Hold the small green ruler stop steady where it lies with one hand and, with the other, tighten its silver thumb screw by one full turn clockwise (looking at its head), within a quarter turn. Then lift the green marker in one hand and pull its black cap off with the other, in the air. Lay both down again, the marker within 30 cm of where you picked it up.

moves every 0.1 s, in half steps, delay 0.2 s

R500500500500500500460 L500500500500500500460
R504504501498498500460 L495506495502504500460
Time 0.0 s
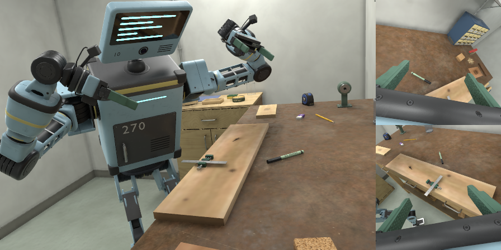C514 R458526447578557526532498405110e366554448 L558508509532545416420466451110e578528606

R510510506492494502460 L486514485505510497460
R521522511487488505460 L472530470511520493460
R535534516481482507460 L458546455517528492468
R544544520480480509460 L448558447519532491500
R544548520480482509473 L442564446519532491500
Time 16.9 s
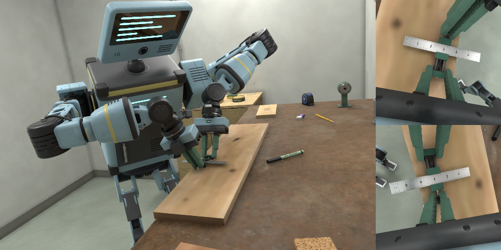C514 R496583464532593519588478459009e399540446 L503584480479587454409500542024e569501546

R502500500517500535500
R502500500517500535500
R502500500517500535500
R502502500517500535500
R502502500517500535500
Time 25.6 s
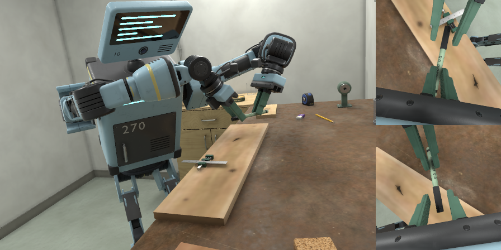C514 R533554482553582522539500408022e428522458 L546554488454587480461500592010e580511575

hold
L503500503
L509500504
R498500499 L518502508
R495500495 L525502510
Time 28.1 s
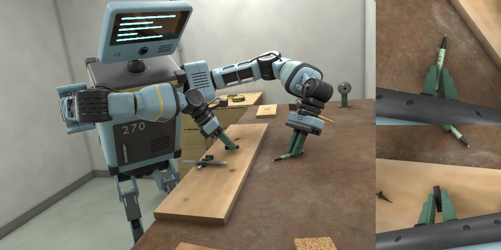C514 R526582494558582499498500400013e427525457 L569588475453587482464500593010e580523558

R500500500
R500504500
R500508500
R500510500
R500510500
R500510500
R500500500
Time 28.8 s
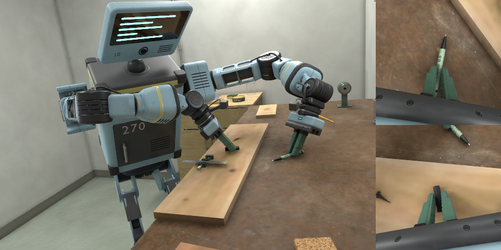C514 R526584494558581498498500400013e427526457 L569588475453587483464500593010e580523558

hold
hold
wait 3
R500500500500500500519 L500500500500500500522
hold
hold
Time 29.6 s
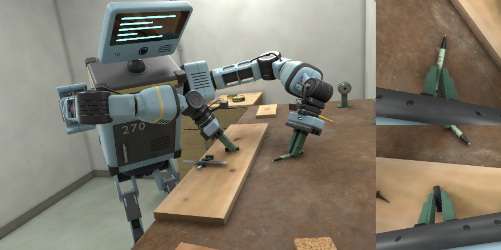C514 R526584494558582498498500400020e427527457 L569588475453587483464500593013e580523558

hold
hold
R498490500 L502490501
R492474500 L507474502
R484452500 L511452503
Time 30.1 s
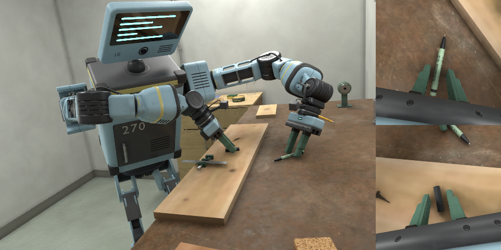C514 R526583494558582499498500400032e427526457 L569588475453587483464500593032e580522558

R478434501 L516432506
R476422502 L520420507
R476420502 L520418507
R479434499e480456501 L516432506
R485454499e486470501 L511452503
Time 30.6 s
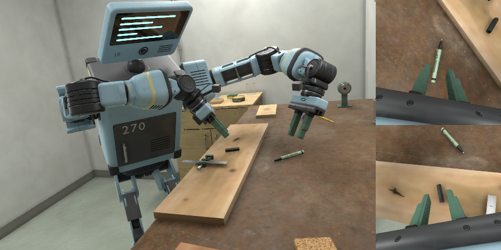C514 R520565494558581498497500400032e421517456 L574569477453587482464500593032e579516561

R494476499e492486500 L506476501
R498494500 L504492499
hold
hold
hold
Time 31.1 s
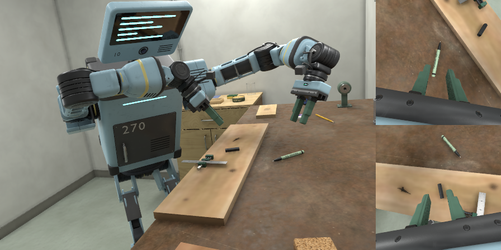C514 R518559494558582498497500400032e419512456 L576563477453587483464500593032e579514560

hold
hold
hold
hold
hold
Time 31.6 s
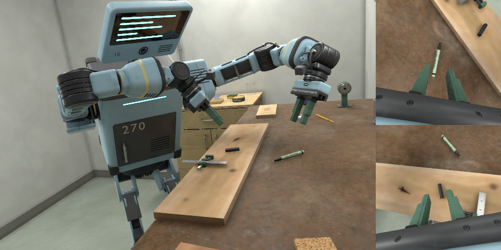C514 R518559494558582498497500400032e419512456 L576563477453587483464500593032e579514560

hold
hold
hold
hold
hold
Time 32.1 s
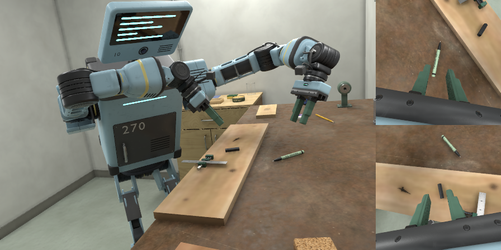C514 R518559494558582498497500400032e419512456 L576563477453587483464500593032e579514560

done
